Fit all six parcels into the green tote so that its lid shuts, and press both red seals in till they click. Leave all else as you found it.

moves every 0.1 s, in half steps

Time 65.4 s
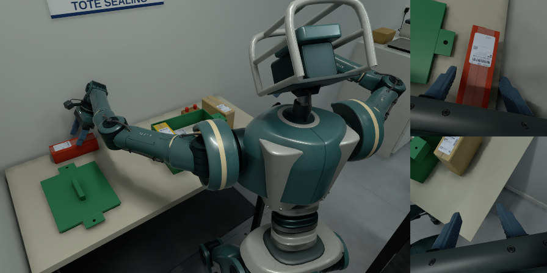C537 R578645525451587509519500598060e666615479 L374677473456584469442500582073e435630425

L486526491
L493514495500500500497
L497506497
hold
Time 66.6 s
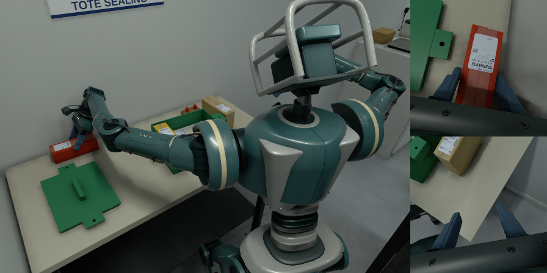C537 R578645525451587509519500598060e666615479 L372681472456584469442500581058e435631425

hold
L500500500500500500497
hold
L500500500500500500497
hold
L500500500500500500497
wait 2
L501490501500502500500
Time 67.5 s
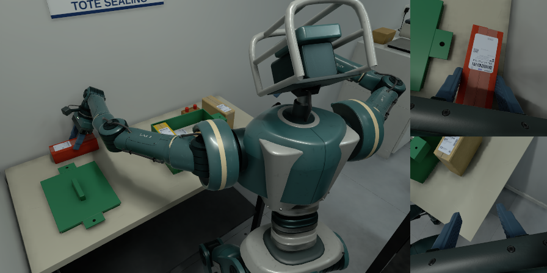C537 R578645525451587509519500598060e666615479 L372681472456584469442500581054e435631425

L507478502499506499500
L518464502499518499500
L531456505497530500500
L545458505494540500500
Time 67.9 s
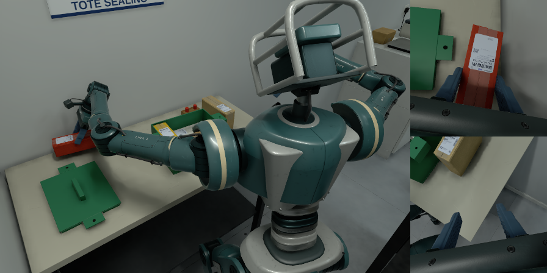C537 R578645525451587509519500598060e666615479 L377673473451584475457502590054e431629419

L556462509494550500500
L563466511493556498500
L565466509493556498500
L563466511493556498500
